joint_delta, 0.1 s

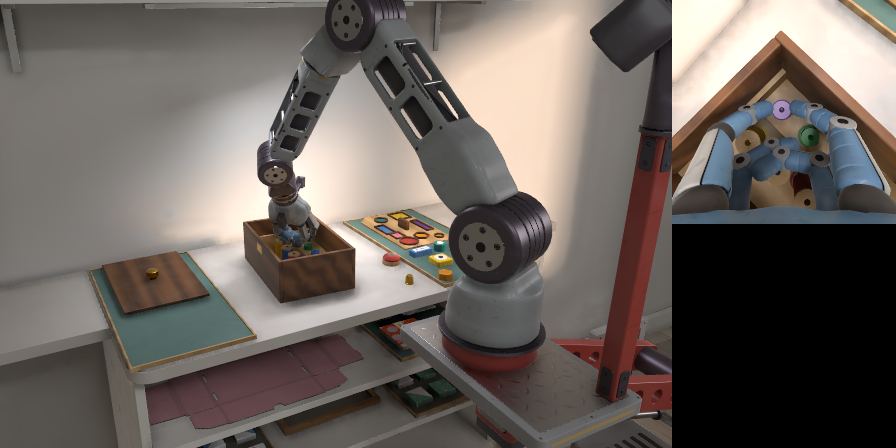R joints 69 36 111 -53 33 -157, 397 -566 44, -35 -32 -88, -68 74 0, 17, tips 19 -19 146, 18 14 147, -18 -20 97, -18 8 126. Torso joints 359. Base. Camera 953 686 601, -43 -83 -35, -89 46 0

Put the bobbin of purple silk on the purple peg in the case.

R500501499501500498497t500501500i500498500m500498500r500505496
